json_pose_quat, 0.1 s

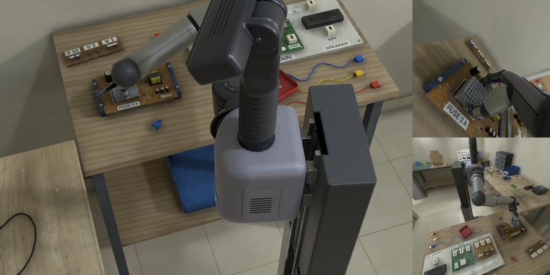R 345 -463 52, -4 -10 -99, 24 -97 8, 44, tips 13 9 105, 20 66 105, 6 66 105, -8 36 47. Base. Camera 161 721 1365, -2 -61 -80, -100 5 -2
{"arm": {"position": [0.345, -0.463, 0.052], "rotation": [0.045, 0.991, 0.122, -0.027], "gripper": 0.044, "thumb": [0.013, 0.009, 0.105], "index": [0.020, 0.066, 0.105], "middle": [0.006, 0.066, 0.105], "ring": [-0.008, 0.036, 0.047]}, "base": [0.000, 0.000, 0.000]}

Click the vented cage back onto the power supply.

{"arm": {"position": [0.346, -0.464, 0.050], "rotation": [0.040, 0.992, 0.118, -0.026], "gripper": 0.030, "thumb": [0.014, 0.031, 0.101], "index": [0.019, 0.054, 0.103], "middle": [0.005, 0.054, 0.102]}}
